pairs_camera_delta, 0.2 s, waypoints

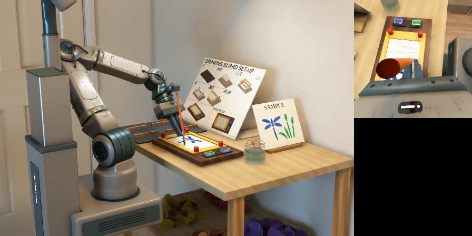R 13 53 2002, 43 88 -20, -70 19 -69, 6. Base. Camera 631, -1 -97 -25

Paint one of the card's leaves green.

position x=+6 y=-2 z=+11 rotation rx=+1.0 ry=-0.3 rz=+0.4 grip=-6 | base forward=+0 left=+0 turn_left=+0.0
